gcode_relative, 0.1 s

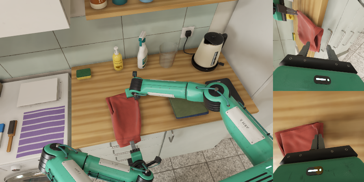R 729 123 912, 35 4 -94, 11 -99 0, 2. L 410 180 905, 83 9 -56, -55 -7 -83, 60. Base. Camera 113 197 1871, 56 -8 -83, -17 -99 -2

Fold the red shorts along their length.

T1 G91 G1 X3.0 Y-0.1 Z0.2 A0.1 B-0.3 C0.0 S0.0
